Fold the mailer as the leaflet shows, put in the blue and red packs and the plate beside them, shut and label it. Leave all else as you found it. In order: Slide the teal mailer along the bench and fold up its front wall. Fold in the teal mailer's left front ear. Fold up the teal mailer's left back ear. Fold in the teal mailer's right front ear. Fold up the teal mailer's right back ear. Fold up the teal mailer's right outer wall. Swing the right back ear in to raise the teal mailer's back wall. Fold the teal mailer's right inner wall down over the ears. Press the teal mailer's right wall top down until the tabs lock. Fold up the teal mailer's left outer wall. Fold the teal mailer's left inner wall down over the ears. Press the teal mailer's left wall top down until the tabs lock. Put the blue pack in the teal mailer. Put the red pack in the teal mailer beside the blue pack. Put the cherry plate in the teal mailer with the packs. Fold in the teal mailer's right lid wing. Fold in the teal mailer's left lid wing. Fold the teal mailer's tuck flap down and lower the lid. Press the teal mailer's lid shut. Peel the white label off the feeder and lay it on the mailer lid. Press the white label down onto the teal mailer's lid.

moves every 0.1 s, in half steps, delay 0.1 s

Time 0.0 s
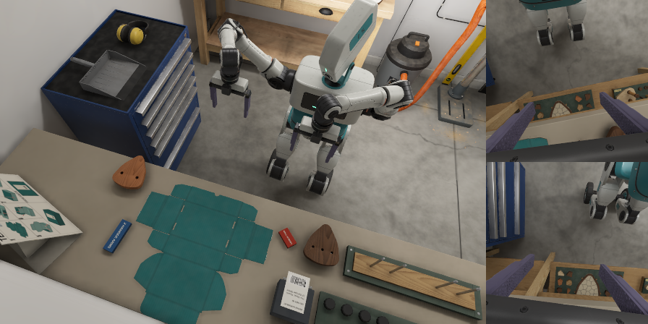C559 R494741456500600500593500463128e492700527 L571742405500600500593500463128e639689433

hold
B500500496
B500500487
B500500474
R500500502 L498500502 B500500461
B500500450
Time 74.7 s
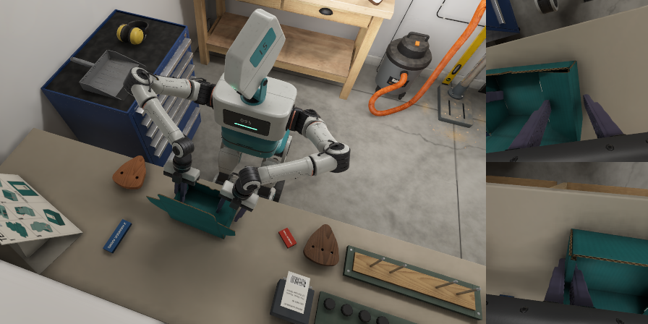C559 R444787374486592464593500463009e410703455 L494777355476596488592519465065e583710382

L512534492470498487500
L510522494479498495500
L507510495488500499500
hold
hold
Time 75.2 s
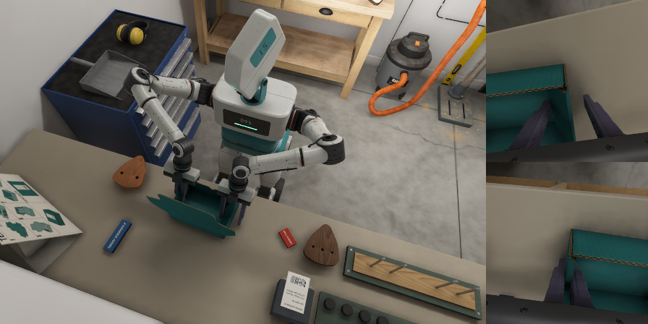C559 R444787374486592464593500463009e410703455 L496784354486592464593500464065e579705385

L500500498502500498500
hold
hold
hold
hold
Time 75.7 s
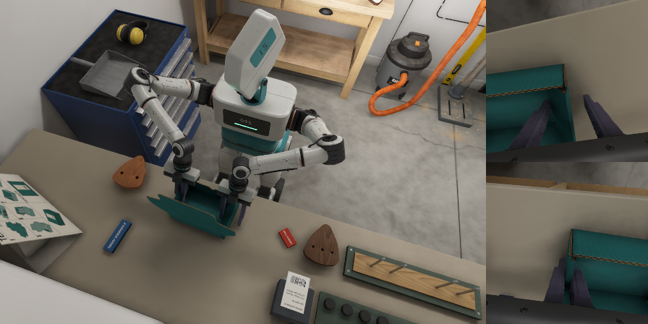C559 R445787374486592464593500463009e410703455 L497784353486593465593500464066e578705385

hold
R500500500500500500500
hold
L500500500
hold
R498502500500500500517 L500500500500500500460
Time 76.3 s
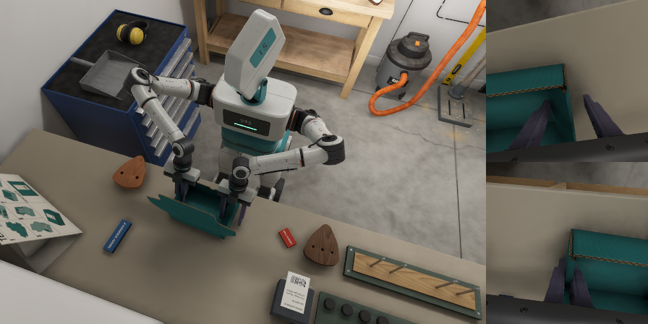C559 R445787374486592464593500463009e410703455 L497784353486593465593500464065e579705385

L500502500500500500460
L500502500500500500460
hold
L502498500500500500460
R500500502 L500498500500500500470
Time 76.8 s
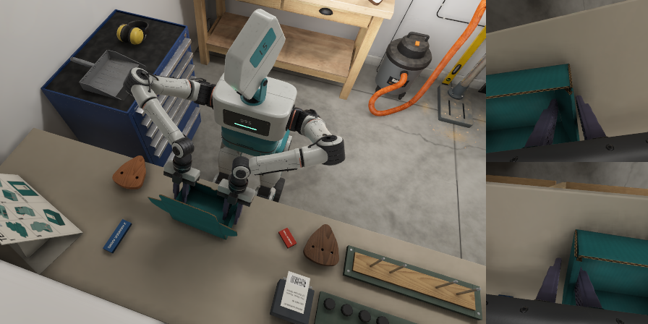C559 R445787373486592464593499463026e409703455 L496785353486593465593500464030e578706385

hold
hold
hold
hold
hold
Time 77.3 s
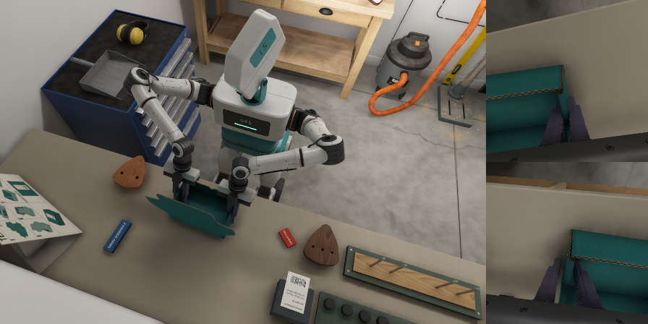C559 R444787374486592464593500463026e409703455 L497785353487593465593499464009e578705385

hold
hold
R503482507502500500500
R506454520
R505428524502500500500 L502502500
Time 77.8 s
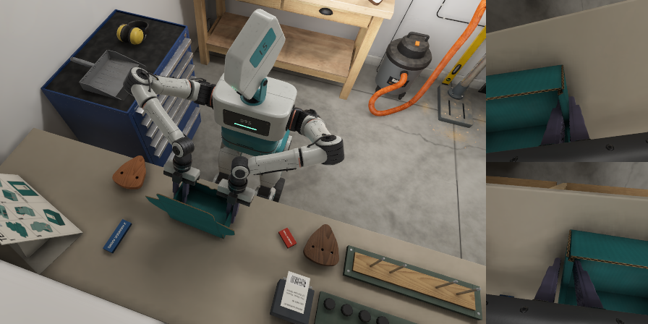C559 R445785374486593465593500463026e410703455 L496784353487593465593499464008e578705385

R506416520 L500508500
R525426497499498485500e502488519 L500510500
R556446472496496462500e490510500
R577462448497494452500e491524475 L500502500500500500500
R590472436498494454500
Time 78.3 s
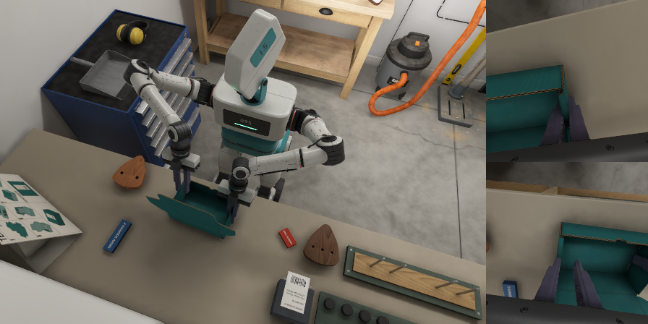C559 R452766375499593464593488465026e409700461 L496786353487593465593500464008e578706385

R597474432499494459500
R597476432498494463500
R597480432498494465500e529526437
R599484432498494463500e533530436
R597500436501492459500e525550436
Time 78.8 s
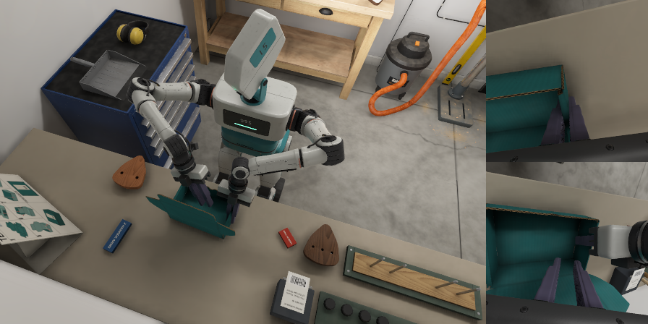C559 R478759357536586464583453470026e414707444 L496786353487593465593500464008e578706385

R589522442502490453500e515574436
R562538461502494464500
R526546483500498484500
R504536499
R498518502
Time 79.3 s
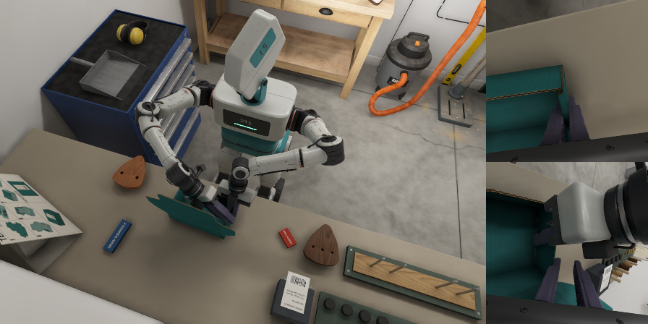C559 R497765345563571469566430474026e418722431 L496786353487593465593500464008e578706385

hold
hold
R498528502 L500502500500500500508
R498540502 L500504500
R498550500 L500506500
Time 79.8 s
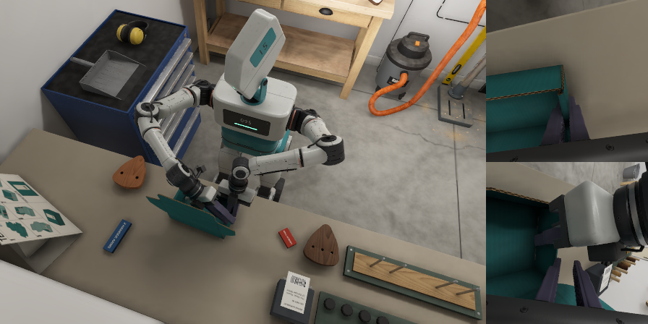C559 R497766345564570468565428475024e416723431 L496786353487593464593500464008e578706385

R498560500 L500508500
R500568500 L500510500
R500572500 L498510500500500498508
R500570500
L498510500
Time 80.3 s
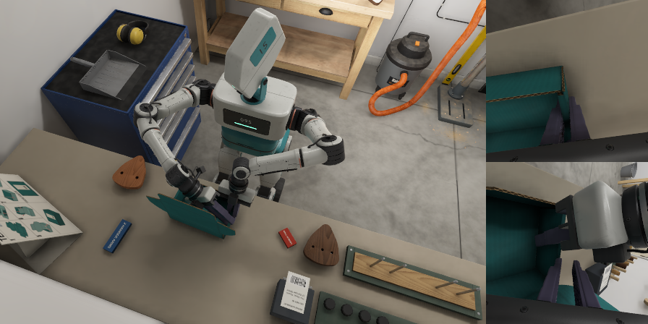C559 R497767345565568466563427475021e415725432 L497786353486592465593500464010e578706384

hold
hold
hold
R500562500
R500532500
R498500500
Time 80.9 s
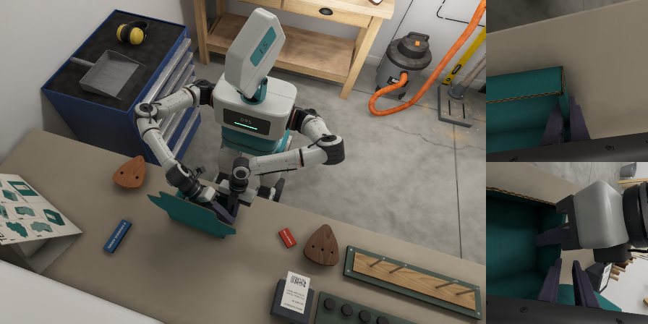C559 R497767345565568466563427476021e415725432 L497786353486592464593500464010e578706384

R498496500
hold
R498502502
hold
L500500500
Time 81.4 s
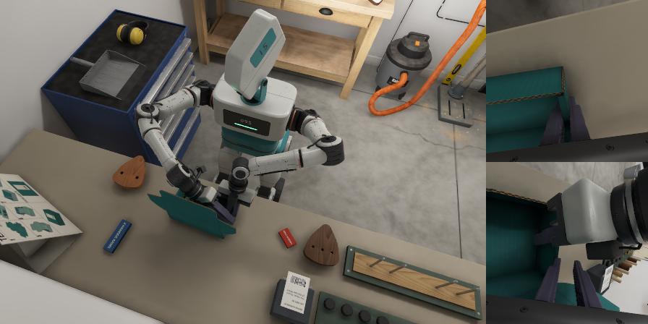C559 R497766345563571469566429474025e417724431 L497787353487593464593499464010e578706385

hold
R498502500
hold
R498500500500500500539 L500500498500500500540
R482482506 L500500498500500500540
R457460517500500502500 L500500500500500500540
R431454534501504515500 L500498500500500500540
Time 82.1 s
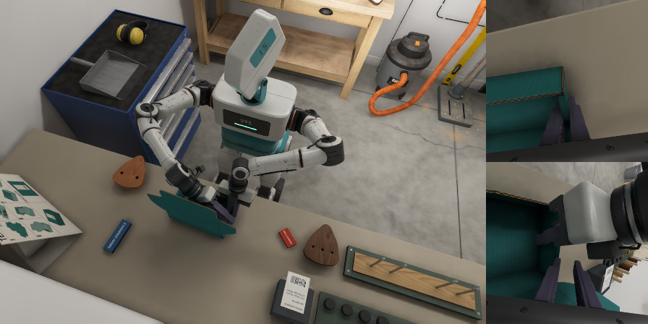C559 R495765345563571469566430474033e416723432 L496787353487593465593500464010e578706385

R411464550501508531500 L500492500500500500540
R400480563500510535500e470444571 L503462507502498500528
R395494573501508531500e462462579 L507428516
R393502574503506525500e456484578 L514406518
R392506570503506521500e456496576 L526396514
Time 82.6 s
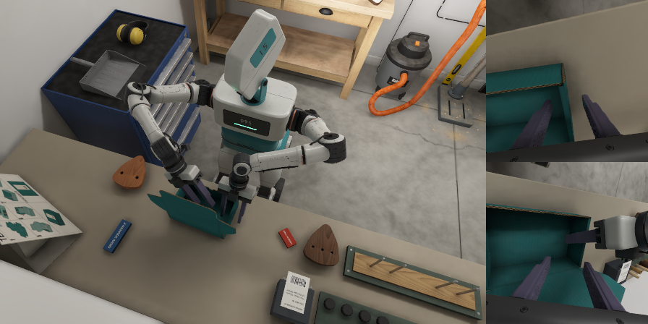C559 R471757360543583465578446469064e407712449 L497778355487593465594500465060e580703387

R389508565501504521500e461502573 L546404498510484502500
R386510560501504523500e464510570 L568424482521462505500
R381514547503504523500e471514557 L588452467525454506500
R376514529503504523500e478516544 L602480457524456503500
R376514503503504523500e489510520 L608504457520460501500
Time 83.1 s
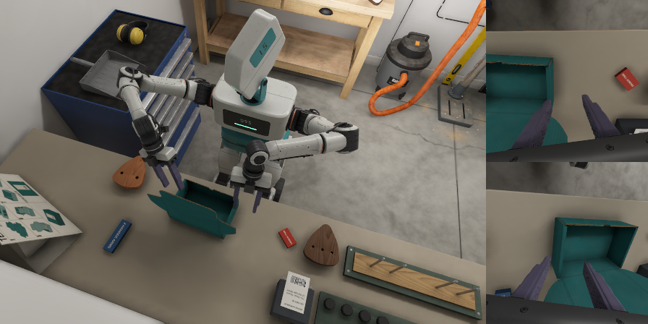C559 R443758376526590464585461465064e396714469 L509756354489596473598506482060e590699392

R377516474501504525500e500504492 L608520457518462500500
R390518442501502525500e513496462 L606534456519462498500
R406518417501502525500 L602548457519462496500
R418522399499502522500 L590566465517458496500
R430528394499502522500 L574582474518456494500
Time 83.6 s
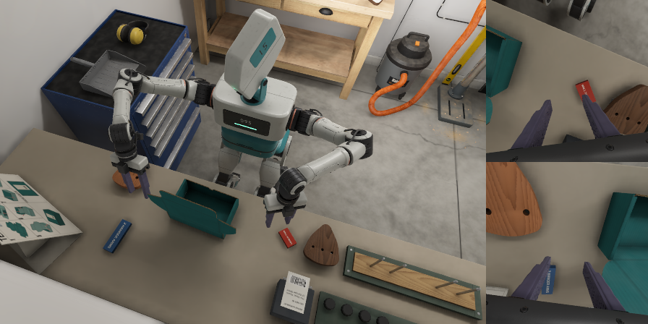C559 R409763367503593464591483462064e397715464 L542761341496600491597506525060e604707391

R435542397497502524500 L545560483513470495500
R440554404497500524500 L516524493505488497500
R458542439496500518500
R485518476
R499502494
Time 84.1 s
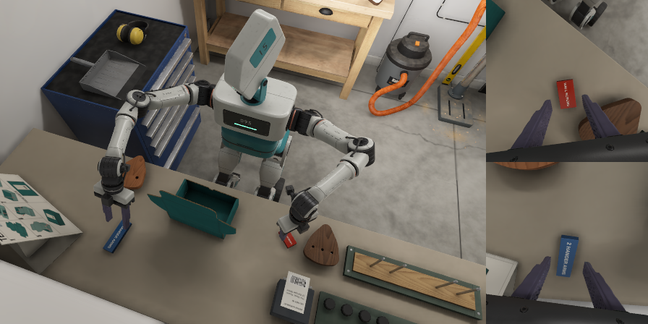C559 R392773344485592464592500461064e406720443 L552773337500600500589500547060e607712388

hold
hold
hold
hold
R502498500 L502500500
hold
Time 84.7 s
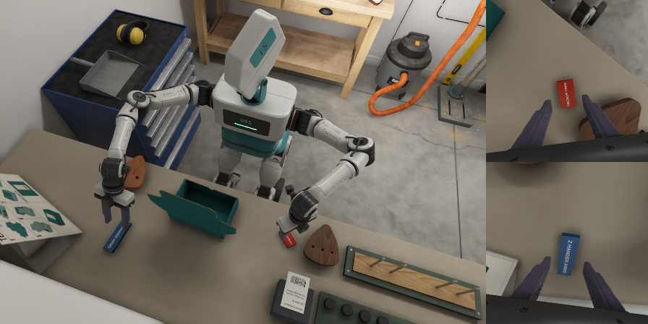C559 R392773343484591463592500461064e406720443 L552773337500600500589500546060e607712388

hold
hold
R495532487
R489560475500502500500e510524476
R489560477
R492542482
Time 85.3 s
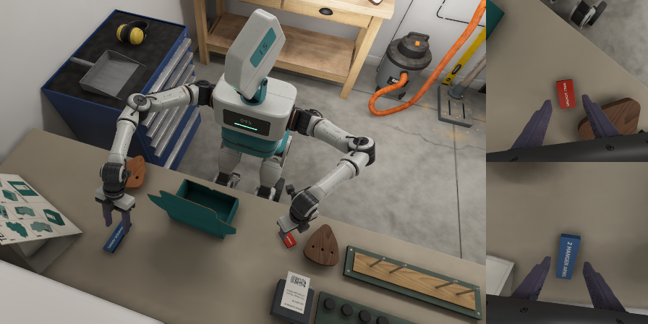C559 R391780340484591463592500460064e407723440 L552773337500600500589500546060e607712389

R494526488
R497518493
R501508496 L500500500
R500502498
hold
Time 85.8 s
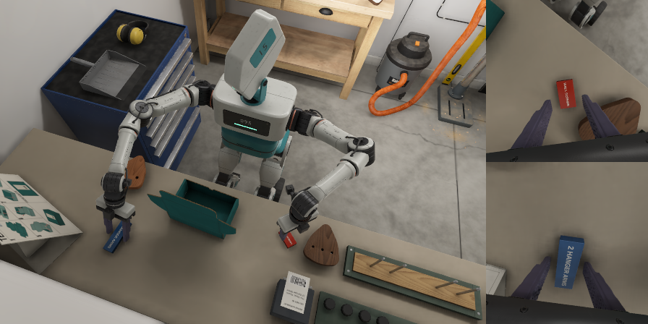C559 R389787337484591463592500460064e408727437 L552773337500600500589500546060e607712389

hold
R500500500500500500471
hold
hold
hold
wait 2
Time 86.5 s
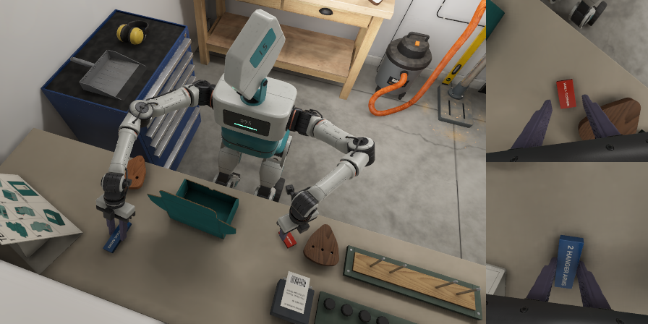C559 R389787337484591463592500460039e408727437 L552773337500600500589500546060e607712389

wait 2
R500460500
R503422505
R519406527502502500500
R533414553502504498500
R544430578502504498500
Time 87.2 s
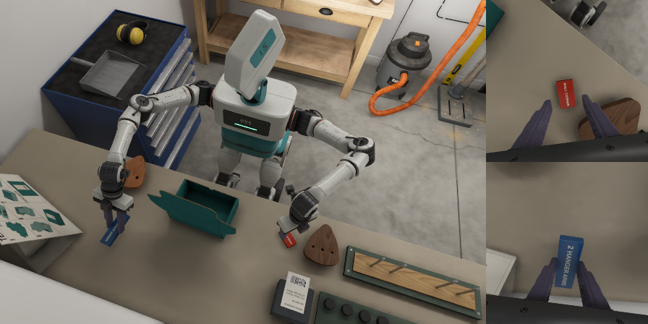C559 R392771341483591463591500459039e410721439 L552773337500600500589500546060e607712389

R551450593502504498500e469450581
R558466599502504498500
R563474600
R570480598505502497500
R578486591
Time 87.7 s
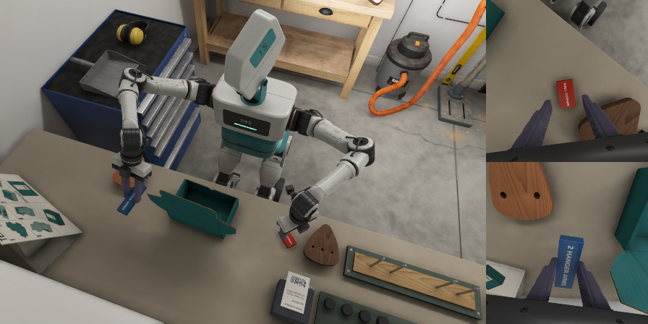C559 R406760364482591464590500457039e401709461 L552773337500600500589500546060e607712389

R592490574e504476538
R603492554
R612496521502498500500
R617502490502496500500
R613508462500494498500e560466436
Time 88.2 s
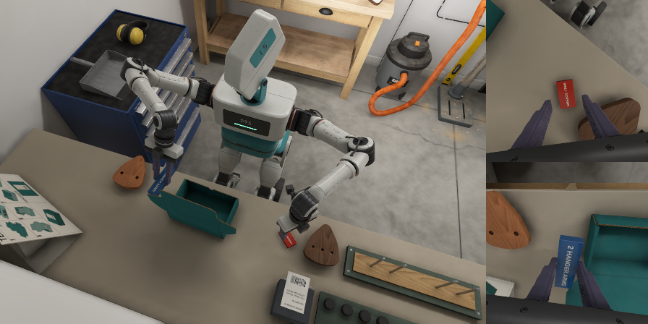C559 R435756380482592465590501457039e404702468 L552773337500600500589500546060e607712389

R605512444498494498500
R598524438496492499500 L500500500
R589534444496488501500
R553522465
R517508487
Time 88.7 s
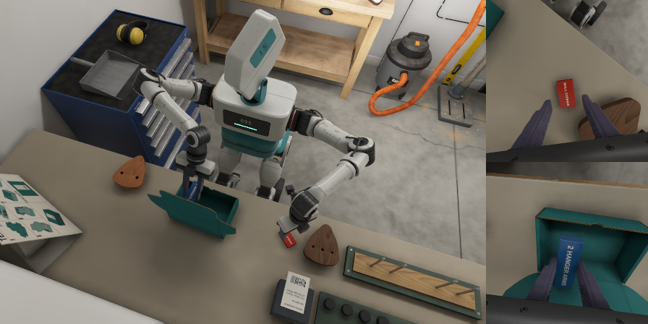C559 R460762367484592463593501463039e420698448 L552773337500600500589500546060e607712389

hold
R498500502
hold
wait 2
R498498502
hold
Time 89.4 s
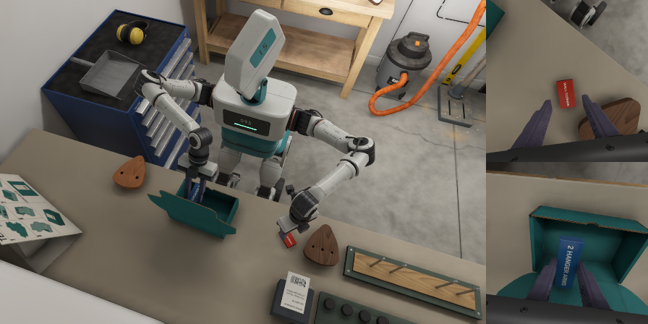C559 R462763366485591462593500464039e422698447 L552773337500600500589500546060e607712389

hold
hold
R500530500e498504498
R500564500e496512491
R498584500e491520484
R500588500e492524480
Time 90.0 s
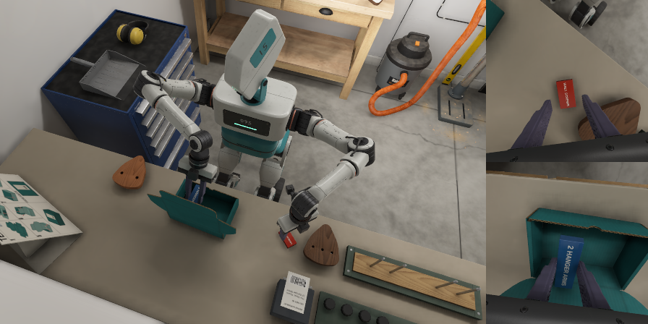C559 R462767366485591462593501464039e421699446 L552773337500600500589500546060e607712389

R500566500e495518485
R500540500
R500524502
R502516500
R500508500
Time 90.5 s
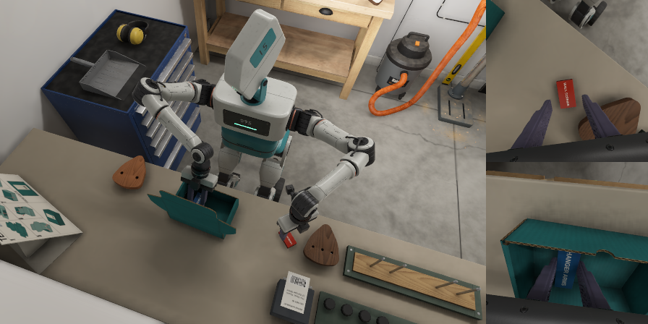C559 R461784366485591462593501464039e420703442 L552773337500600500589500546060e607712389

hold
hold
hold
R500500500500500500510 L498532500500500500504e504506499
R500494500500500500509 L498564502500498500500e507514495
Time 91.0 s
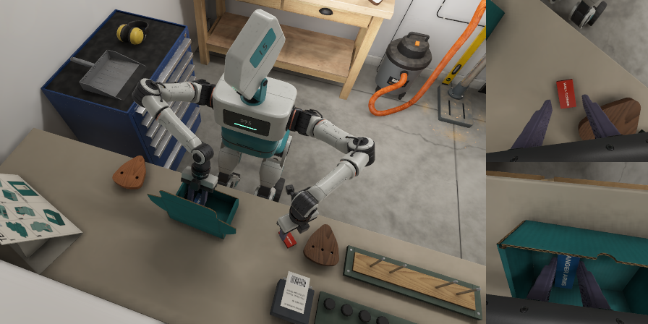C559 R461786366485591462593501464039e420704442 L552773337500600500589500546060e607712389

R500470500 L500564502
R500440500 L500548500
R500412500 L500530500
R500402500e511470523 L500518500
R500434500 L500508500
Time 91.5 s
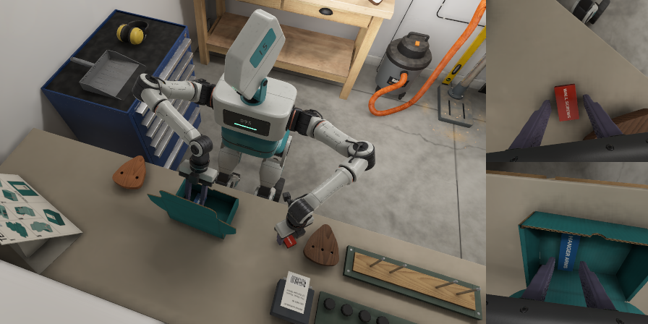C559 R461771366485591462593500464048e420701445 L552787337500600500588500547064e608716387

R502478500
hold
L500500500
R500500500
hold
hold
L500500500500500500471
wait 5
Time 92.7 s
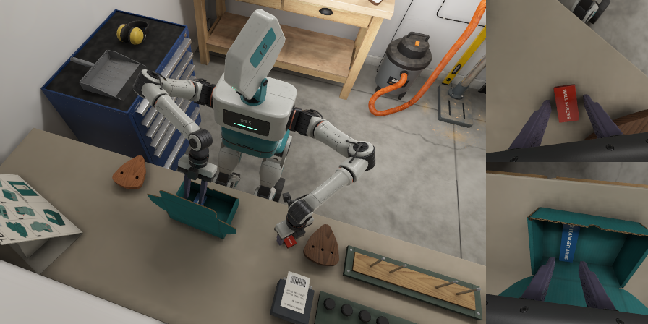C559 R462765366485591462593500464048e421698447 L552788337500600500588500547064e608717387

hold
hold
hold
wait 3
R462468522509498498540 L500462500
R424438544518496494540 L494422501500504500500
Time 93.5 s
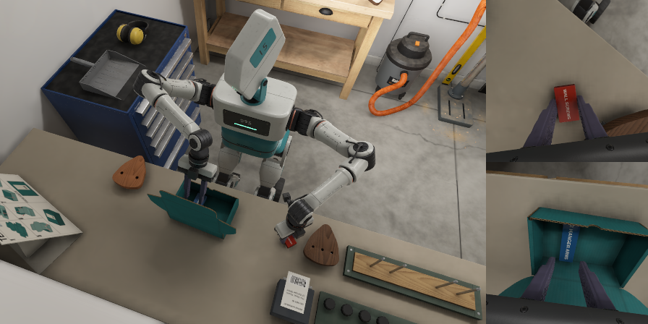C559 R462765366485591462593500464048e421698447 L552788337500600500588500547039e608717387

R400440559520496492540 L462404512500520500500
R392464562518496494540e444516557 L429410523500534500500e443458499
R387482563515498495540e447520562 L406426528500538498500e425458497
R385492566515498497539e450528558 L392440533500536500500e417468494
R386502567515498497500e453534555 L385456536500532500500e413476495
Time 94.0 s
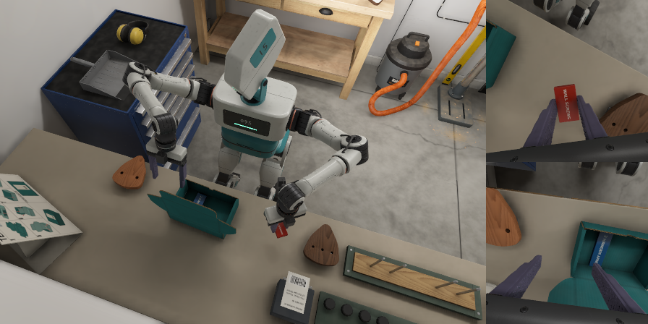C559 R435753381491597477594500467110e406702462 L539766341500600500596500527039e597707387

R387510565515498495500e458536550 L381466535500530500500e406482497
R387520565517498496500e463538545 L379472536500530502500e402488500
R390532561517496496500e466538540 L377480536500530502500e399496504
R401552558519496496500 L377494536500532500500e394504507
R417566551520496494500 L379506536500534500500e393514511
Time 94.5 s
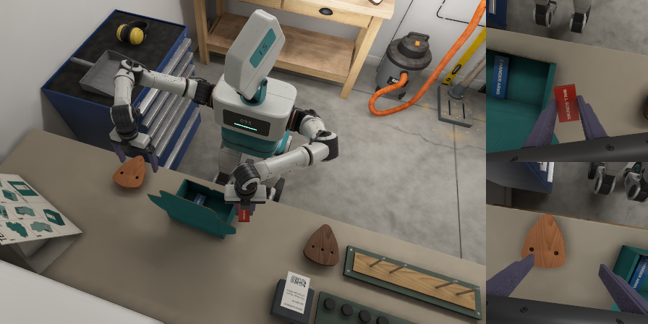C559 R404757399497600491596500471128e395712476 L506756351500600500600500497039e570703387

R450546530513498497500 L386530534500540502500e403526511
R483516511 L401548529500544502500e420532509
L445536516500528502500e456522504
L483512504
hold
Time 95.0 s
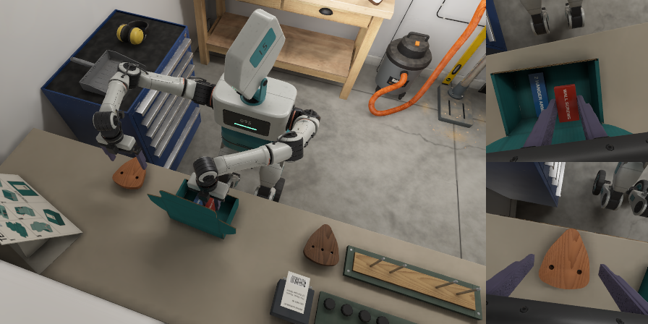C559 R393767406500600500596500472128e391718479 L478764360501600500593499464039e546709390

hold
hold
hold
L500530500
L500562500
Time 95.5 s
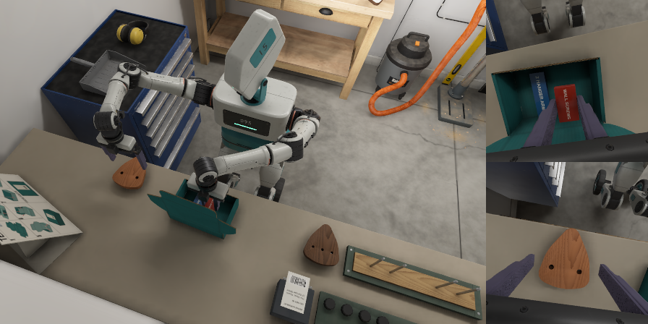C559 R393767406500600500596500472128e391718479 L478764360500600500593500464039e546709390

L500584500
L500586500
L500566500
L500540500
L500524500
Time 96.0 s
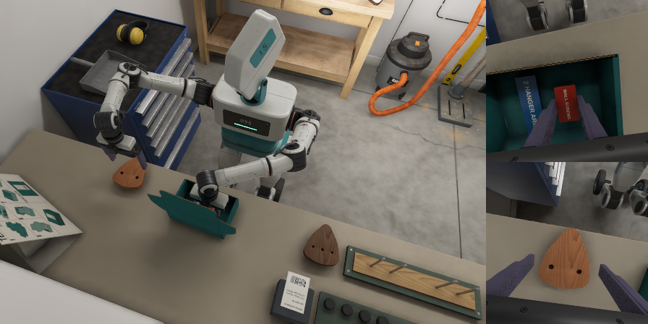C559 R393767406500600500596500472128e391718479 L478784360500600500593500464039e549716384

L500516500
L502508500
hold
L500500500
hold
R500506500 L500500500500502500510
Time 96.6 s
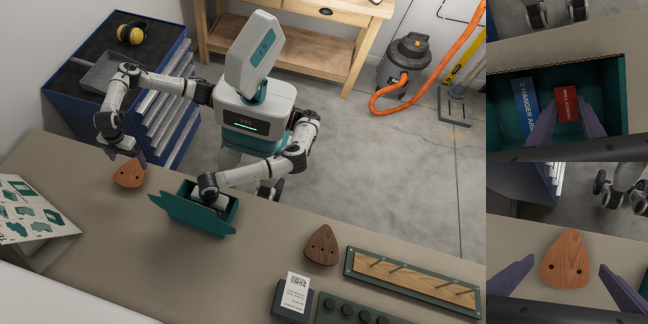C559 R393767406500600500596500472128e391718479 L478787360500600500593500464039e550717383

R500532498500504500500 L500500500500502500509
R498560498500508500500 L500494500
R498562498 L500470500e496482509
R500548500 L500440500
R502530500 L500406500
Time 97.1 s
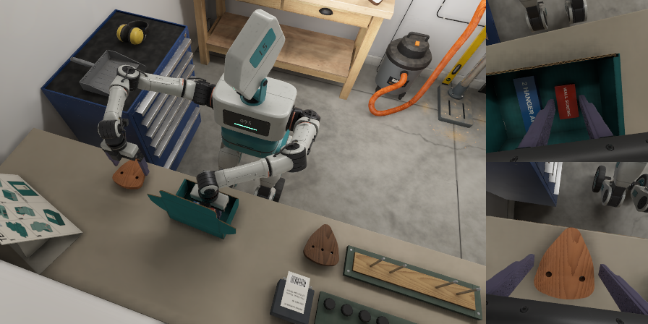C559 R393777405500600500595500469128e390722479 L478785360500600500593500463048e550716384

R500520500 L500392500
L500428502
R500502500 L500478502
L500500500
hold
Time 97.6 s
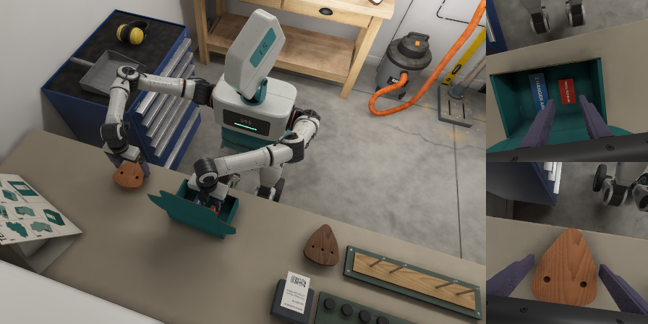C559 R393782406500600500595500469128e389724480 L478765360500600500593500463048e547710389

R500498500500500500477
hold
R500500500
hold
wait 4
R500462500 L513468497510476510512
